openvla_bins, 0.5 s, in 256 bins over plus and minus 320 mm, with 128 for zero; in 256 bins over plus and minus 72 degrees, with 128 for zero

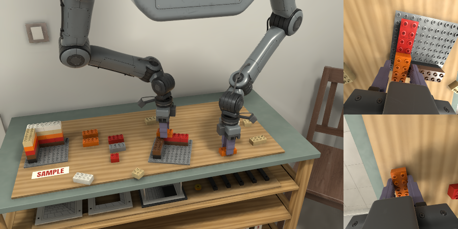R 219 134 1266, 1 86 50, -27 -48 83, 31. L -29 67 1305, 1 86 50, -13 50 -86, 45. Base. Camera 787, -1 -86 -50

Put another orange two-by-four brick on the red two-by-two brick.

112 102 119 128 135 132 0 127 121 124 128 128 128 126 128 128 128
